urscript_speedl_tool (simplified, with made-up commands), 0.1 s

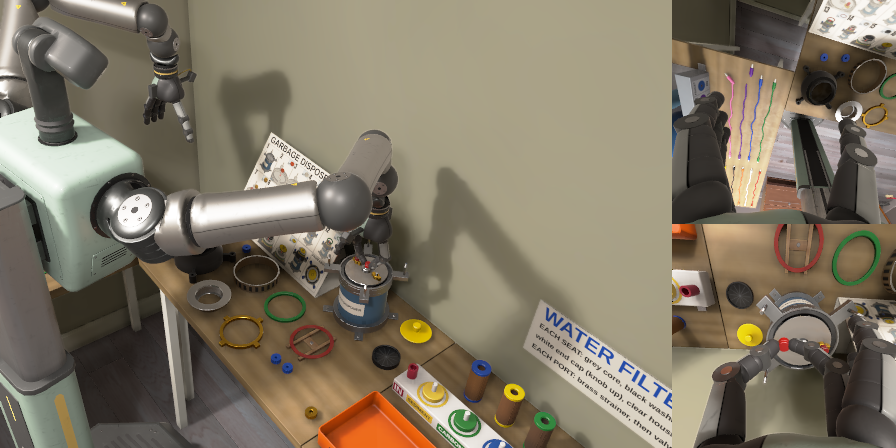R 149 976 1153, 0 100 1, -74 -1 68, 8, tips 0 -14 144, 23 78 145, 0 12 146, -23 85 142. L -379 852 1517, 0 100 0, 76 0 -65, 126, tips 0 76 145, 23 -74 147, 0 -74 147, -23 -74 147. Base. Camera 1201, 4 60 80, 100 -7 0

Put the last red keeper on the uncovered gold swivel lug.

right: speedl(in_tool([-0.108, 0.003, 0.068, -0.01, -0.02, 0.37]), a=5)
right: rq_move(255)
right: set_thumb([0.000, 0.000, 0.000])
right: set_index([0.000, 0.000, 0.000])
right: set_middle([0.000, 0.000, 0.000])
right: set_ring([0.000, 0.000, 0.000])
left: speedl(in_tool([0.000, 0.000, 0.000, 0.00, 0.00, 0.00]), a=5)
left: rq_move(0)
left: set_thumb([0.000, 0.000, 0.000])
left: set_index([0.000, 0.000, 0.000])
left: set_middle([0.000, 0.000, 0.000])
left: set_ring([0.000, 0.000, 0.000])
set_base([0.000, 0.000, 0.00])
